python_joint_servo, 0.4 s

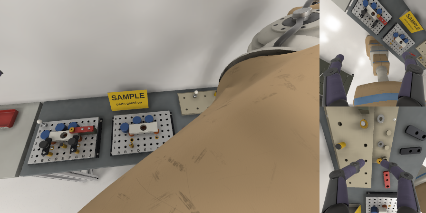R joints 60 103 -122 113 -29 -14 -47, 73 -539 111, 0 0 -100, -73 68 0, 34, tips 0 -26 146, 0 25 147. L joints 147 -9 -135 74 -50 68 -95, 402 77 527, 0 0 -100, 0 -100 0, 126, tips 0 75 146, 0 -74 147. Torso joints 671. Base. Head -49 60. Camera 57 -54 723, 33 -37 -87, -75 -66 0
right.servo_j([1.040, 1.794, -2.137, 1.980, -0.498, -0.252, -0.825])
right.gripper.move(0.034)
right.move_thumb(0.000, -0.026, 0.146)
right.move_index(0.000, 0.025, 0.147)
left.servo_j([2.562, -0.163, -2.363, 1.291, -0.879, 1.187, -1.666])
left.gripper.move(0.126)
left.move_thumb(0.000, 0.075, 0.146)
left.move_index(0.000, -0.074, 0.147)
torso.move(0.671)
base.move(0.000, 0.000, 0.000)
head.move(-0.852, 1.049)

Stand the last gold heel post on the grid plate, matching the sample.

right.servo_j([0.999, 1.782, -2.243, 1.685, -0.332, 0.001, -0.966])
right.move_thumb(0.000, -0.027, 0.146)
left.servo_j([2.562, -0.164, -2.366, 1.289, -0.878, 1.189, -1.668])
